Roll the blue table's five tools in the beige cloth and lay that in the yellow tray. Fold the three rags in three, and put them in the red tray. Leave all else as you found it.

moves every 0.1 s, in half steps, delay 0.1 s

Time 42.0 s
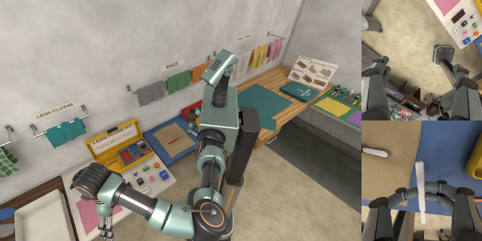C544 R517814536501600500560499580010t500486629i512512630m488512630e586716526 L442671309500600500518500598126t500575645i512426647m488426647e515635290

R461492483500462500500
R463494482498462500500
R465496484498464500500
R465496484500464500500
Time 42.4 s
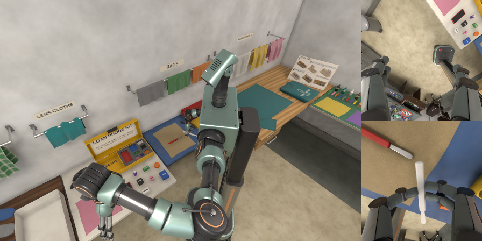C544 R509813532501600500536500593010t500486629i512512630m488512630e581722522 L442671309500600500518500598126t500575645i512426647m488426647e515635290

R465498482500464500500
R462498480500462502500
R463498482500464502500
R461500483500464500500
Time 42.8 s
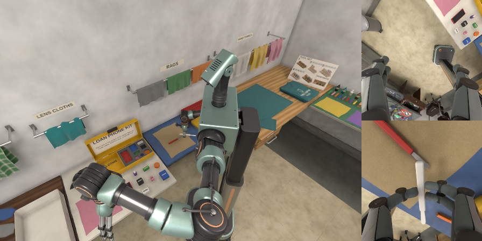C544 R500812527500600500507500600010t500486629i512512630m488512630e575728516 L442671309500600500518500598126t500575645i512426647m488426647e515635290

R458500481500462500500
R460502479500462500500
R460502479500462500500
R458504479498464500500
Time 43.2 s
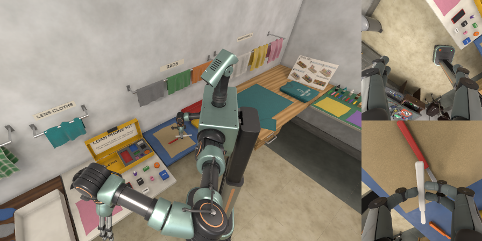C544 R492813524501600500483500598010t500486629i512512630m488512630e567733509 L442671309500600500518500598126t500575645i512426647m488426647e515635290

R460504481498464500500
R461506483500462500500
R463508482500462500500
R465512484500464502500
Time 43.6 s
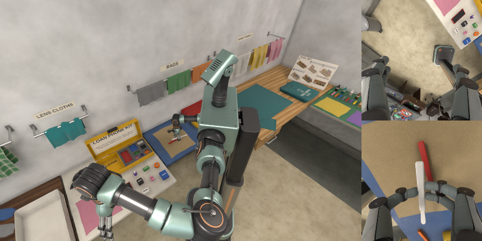C544 R483814520501600500457501590010t500486629i512512630m488512630e558736504 L442671309500600500518500598126t500575645i512426647m488426647e515635290

R470516487500470502500
R477522489500478500500
R486526493500486500500
R493524496500492500500
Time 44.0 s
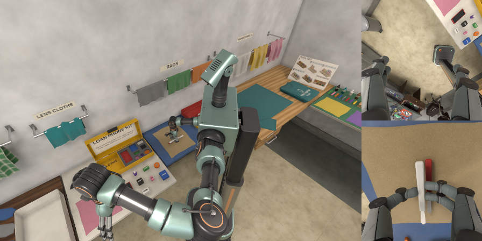C544 R478820517501600500441500581010t500486629i512512630m488512630e552738500 L442671309500600500518500598126t500575645i512426647m488426647e515635290

R498514499
hold
Rt500502500i500497499m500497499
hold
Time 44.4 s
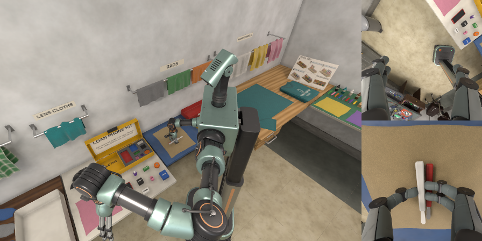C544 R477821517501600500441501581010t500485629i512512630m488512630e550738499 L442671309500600500518500598126t500575645i512426647m488426647e515636290

hold
R502502501
hold
R502502501
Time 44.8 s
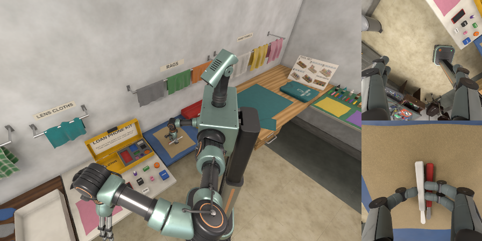C544 R477821517501600500441500581010t500485630i512512630m488512630e550738499 L442671309500600500518500598126t500575645i512426647m488426647e515635290

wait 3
Rt500501499i500499499m500499499
Rt500501500i500499500m500499500
Rt500498500i500502500m500502500
Rt500497500i500503500m500503500
Rt500496500i500504500m500504500
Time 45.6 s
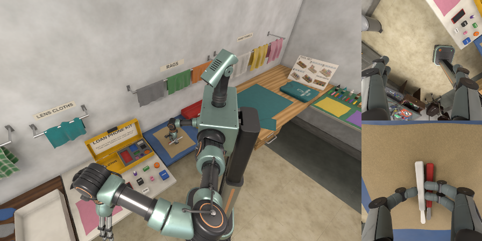C544 R478822517501600500441501581012t500484630i512513631m488513631e550738499 L442671309500600500518500598126t500575645i512426647m488426647e515635290

Rt500495500i500506500m500506500
hold
Ri500504500m500504500
hold
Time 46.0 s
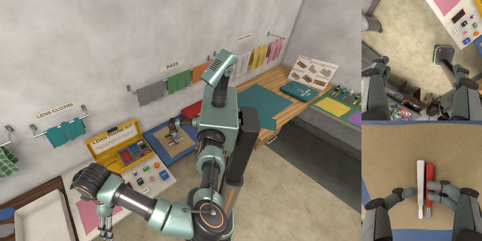C544 R478822517501600500441501581023t500479630i512519631m488519631e550738499 L442671309500600500518500598126t500575645i512426647m488426647e515635290

hold
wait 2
R504486501
R509474504
R525466510500498500500
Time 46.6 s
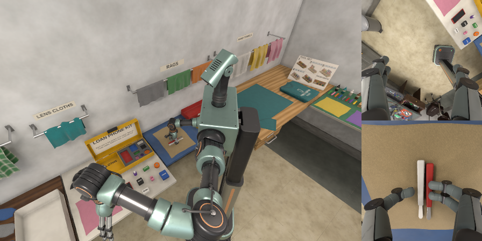C544 R478819517501600500441500581025t500478630i512520631m488520631e552738500 L442671309500600500518500598126t500575645i512426647m488426647e515635290

R544466518500496500500
R567472529500496502500
R583480536499496502500
R592486539498496500500
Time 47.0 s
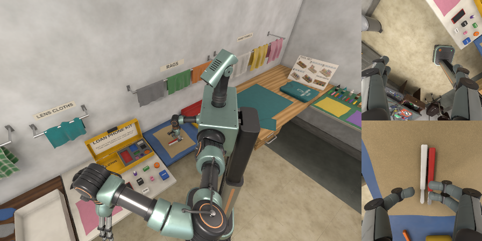C544 R488814521500600500439500579025t500478630i512520631m488520631e566734508 L442671309500600500518500598126t500575645i512426647m488426647e515636290

R597488542500496500500
R594492541500496500500
R596496540500496500500
R594500539500496500500
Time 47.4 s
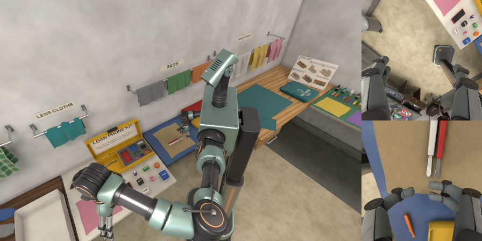C544 R507812529500600500437500577025t500478630i512520631m488520631e582722521 L442671309500600500518500598126t500575645i512426647m488426647e515635290

R596502539500494500500
R594504539
R594508539500496500500
R594514541500494500500
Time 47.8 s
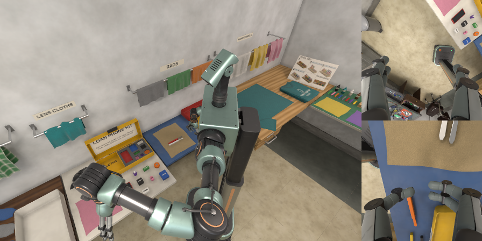C544 R527812537500600500434500575025t500478630i512520631m488520631e592705533 L442671309500600500518500598126t500575645i512426647m488426647e515635290

R589516538
R578518533500496500500
R561518524500496500500
R544520518
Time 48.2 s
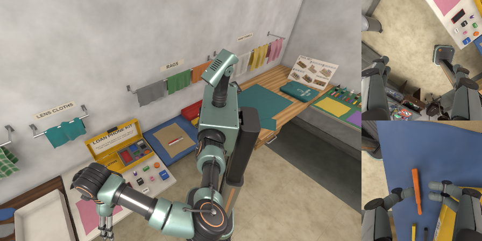C544 R544816545500600500431500573025t500478630i512520631m488520631e595696537 L442671310500600500518500598126t500575645i512426647m488426647e515635290

R530518511
R514512505
hold
hold
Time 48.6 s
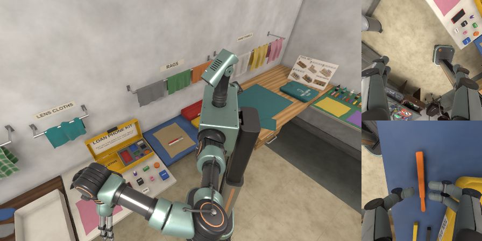C544 R550819547500600500431500572025t500478630i512520631m488520631e596698536 L442671309500600500518500598126t500575645i512426647m488426647e515635290

hold
hold
R502504500
R502510500
R502518500
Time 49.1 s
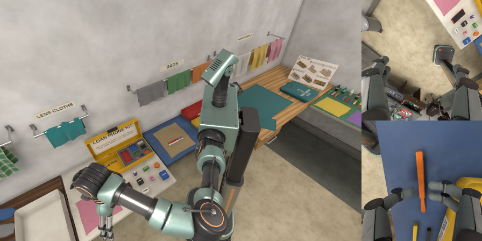C544 R550821547500600500431500572025t500478630i512520631m488520631e596699535 L442671310500600500518500598126t500575645i512426647m488426647e515635290

R500522500
R502520500
R501514498
R500508500
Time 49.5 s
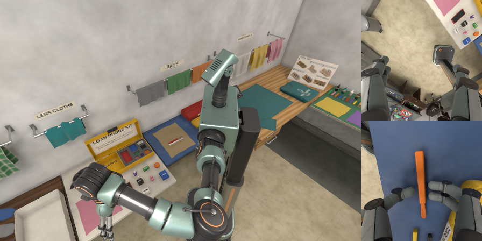C544 R550824547500600500431500573025t500478630i512520631m488520631e596703531 L442671309500600500518500598126t500575645i512426647m488426647e515635290

R500502500
hold
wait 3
R500500500
R500502500
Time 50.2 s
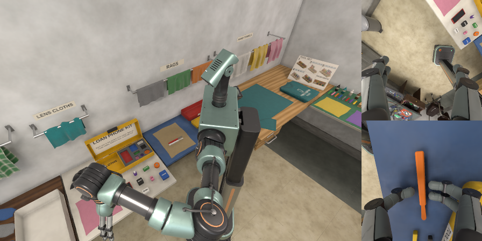C544 R549825546500600500431500572025t500478630i512520631m488520631e596704531 L442671309500600500518500598126t500575645i512426647m488426647e515635290

hold
hold
Rt500506500i500496500m500496500
Rt500507500i500495500m500495500
Ri500495500m500495500
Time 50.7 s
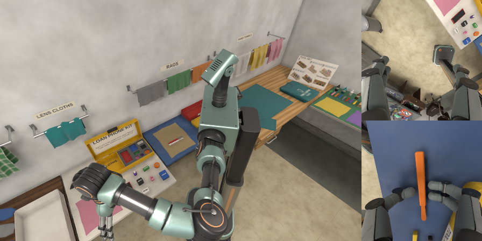C544 R549825546500600500431500572016t500484630i512517631m488517631e596704530 L442671309500600500518500598126t500575645i512426647m488426647e515635290

Rt500503500i500495500m500495500
R502502501t500502500i500495500m500495500
Rt500502500i500495500m500495500
Rt500499500i500499500m500499500
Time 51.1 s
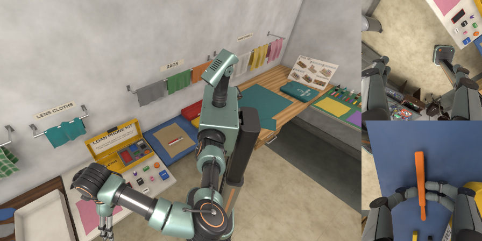C544 R549825547500600500431500572010t500485630i512512631m488513631e596704530 L442671309500600500518500598126t500575645i512426647m488426647e515635290

R502500500t500500499i500499499m500499499
Rt500502498
R502502500t500504498i500497499m500497499
hold
Rt500503499
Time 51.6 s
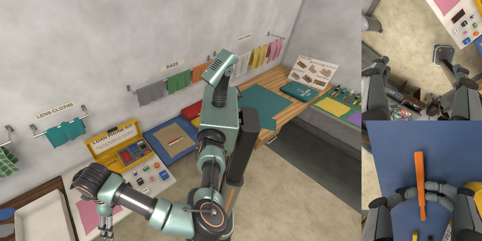C544 R549825546500600500431500572010t500486629i512512630m488512630e596704530 L442671310500600500518500598126t500575645i512426647m488426647e515635290

hold
hold
hold
hold
R502494500
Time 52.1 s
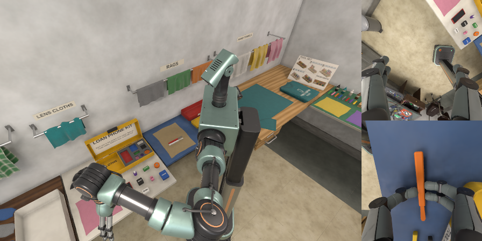C544 R549825546500600500431499572010t500486629i512512630m488512630e596704530 L442671309500600500518500598126t500575645i512426647m488426647e515635290

R502490501
R500484502
R498482500
R493478496
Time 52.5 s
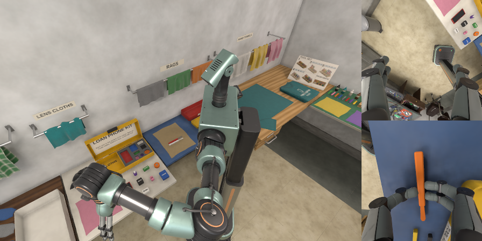C544 R549822547500600500431500573010t500486629i512512631m488512631e596701533 L442671310500600500518500598126t500575645i512426647m488426647e515635290

R486476493
R474472486
R460468481498502499500
R442472471498506499500
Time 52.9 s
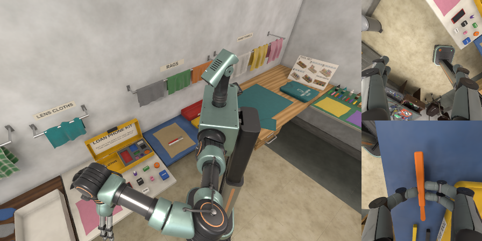C544 R544817544500600500431500573010t500486629i512512631m488512631e595698536 L442671309500600500518500598126t500575645i512426647m488426647e515635290

R424478465500508500500
R416486461500508500500
R414490459500506500500
R416494461500506500500
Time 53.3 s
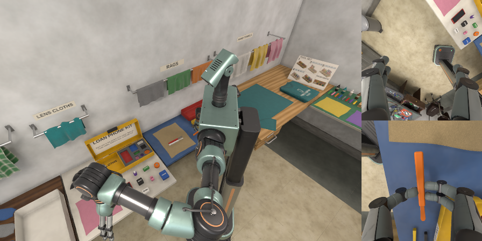C544 R527814536501600500435501576010t500486629i512512631m488512631e591709530 L442671310500600500518500598126t500575645i512426647m488426647e515635290

R414494459500506500500
R416498459500506500500
R416500459500506500500
R416504461500508502500
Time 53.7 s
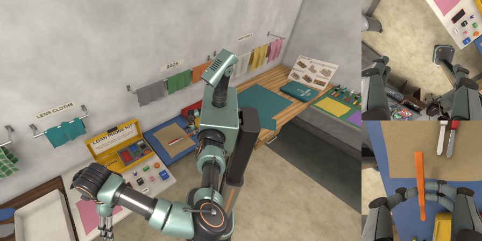C544 R509813528501600500439501579010t500486629i512512631m488512631e582724518 L442671309500600500518500598126t500575645i512426647m488426647e515635290

R416506461500508502500
R418510460500506500500
R419512462500506500500
R435520470500506500500
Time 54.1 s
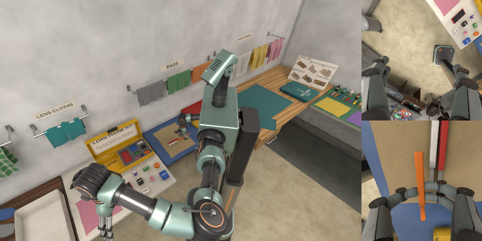C544 R494815520500600500442501582010t500486629i512512631m488512631e566734505 L442671309500600500518500598126t500575645i512426647m488426647e515635290

R453526476
R474528488500502500500
R488526495
R498514499
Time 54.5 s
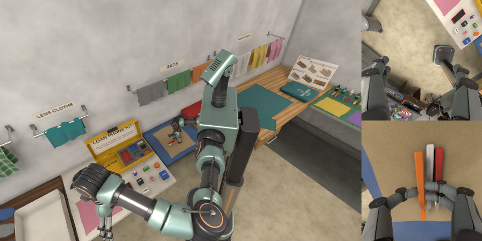C544 R484820516501600500445501583010t500486629i512512631m488512631e557737500 L441671309500600500518500598126t500575645i512426647m488426647e515636290

hold
hold
R502500501t500502500i500497498m500497498
Rt500501500i500498499m500498499
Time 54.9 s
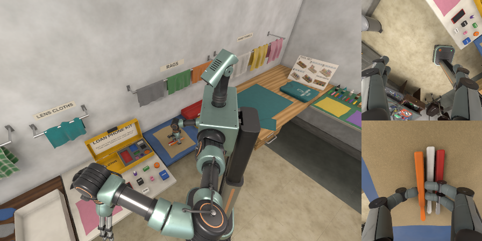C544 R484822516501600500445501583010t500486629i512512631m488512631e557737499 L442671309500600500518500598126t500575645i512426647m488426647e515635290

Ri500499500m500499500
Rt500500499i500501500m500501500
Rt500498499i500502500m500503500
Rt500497500i500504500m500504500
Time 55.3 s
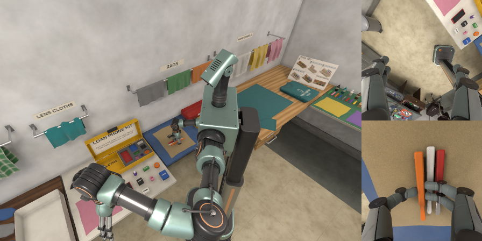C544 R484822516501600500445501583012t500484629i512513631m488513631e557737499 L442671309500600500518500598126t500575645i512426647m488426647e515635290

Rt500495500i500505500m500505500
Ri500506500m500506500
Rt500497500m500504500
hold
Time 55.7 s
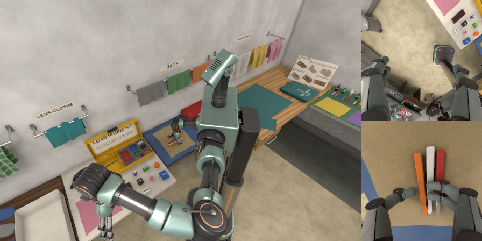C544 R484822516501600500445501583021t500480629i512518631m488519631e557737499 L442671309500600500518500598126t500575645i512426647m488426647e515635290

hold
hold
hold
R505488503
R512474507
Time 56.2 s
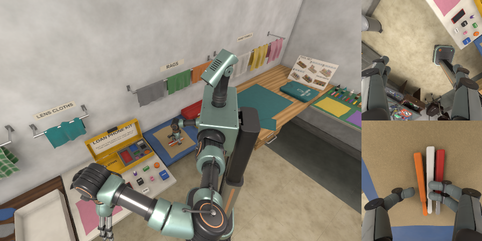C544 R484822516501600500445501583024t500479629i512520631m488520631e558737500 L442671309500600500518500598126t500575645i512426647m488426647e515635290

R529468516
R545468524
R566474535
R581478544
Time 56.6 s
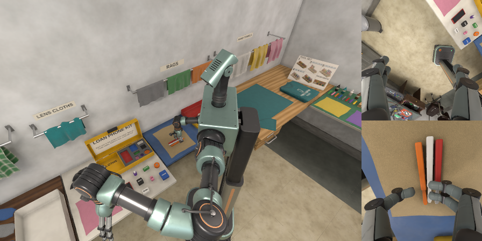C544 R493815520501600500445501583024t500479629i512520631m488520631e568734507 L442671309500600500518500598126t500575645i512426647m488426647e515635290

R588484549
R590486550
R590490548
R592492550500498502500
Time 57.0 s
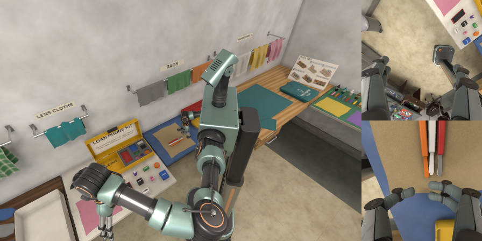C544 R509812529501600500445501583024t500479629i512520631m488520631e583721522 L442671309500600500518500598126t500575645i512426647m488426647e515635290

R592494548
R590494548
R590496550
R590496550
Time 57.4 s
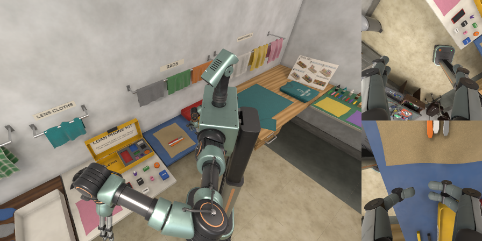C544 R528811539500600500444500583024t500479629i512520631m488520631e591701537 L442671309500600500518500598126t500575645i512426647m488426647e515635290

R590498548
R590500550500498500500
R590504550
R590504550
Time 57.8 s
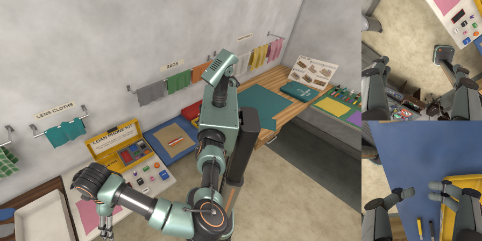C544 R547811550500600500443500582024t500479629i512520631m488520631e591685546 L442671310500600500518500598126t500575645i512426647m488426647e515635290

R588506549
R588508551
R588512551500498500500
R588514549
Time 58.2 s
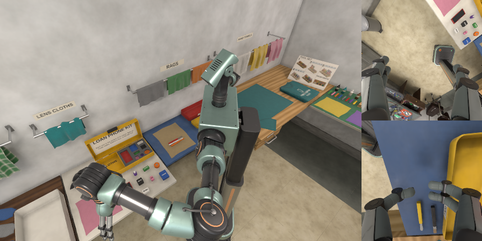C544 R567813562500600500443500582024t500479629i512520631m488520631e592680547 L442671310500600500518500598126t500575645i512426647m488426647e515635290

R590514548
R587514547
R573516540
R559518533
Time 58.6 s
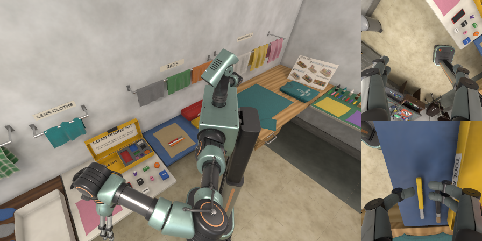C544 R583816570500600500443500582024t500479629i512520631m488520631e597685542 L442671310500600500518500598126t500575645i512426647m488426647e515635290

R545518524500498500500
R528516514
R516508506
hold
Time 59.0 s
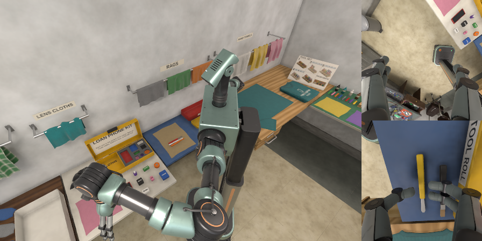C544 R592819575499600499442500582024t500479629i512520631m488520631e598691539 L442671310500600500518500598126t500575645i512426647m488426647e515635290

hold
R498500500
hold
hold
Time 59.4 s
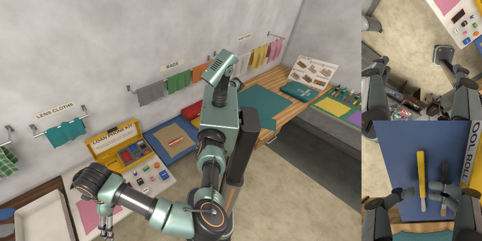C544 R592819575500600500442500582024t500479629i512520631m488520631e598691539 L442671310500600500518500598126t500575645i512426647m488426647e515635290

R502504500
R502510500
R500518500
R501522498502500500500
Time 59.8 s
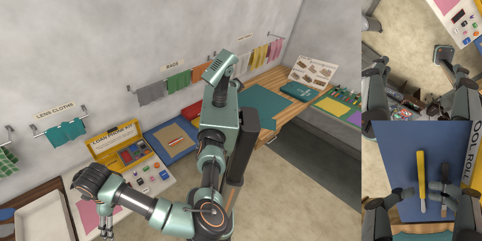C544 R592821575500600500442500582024t500479629i512520631m488520631e598694537 L442671310500600500518500598126t500575645i512426647m488426647e515635290

R501520498
R501514498
R501508498
hold
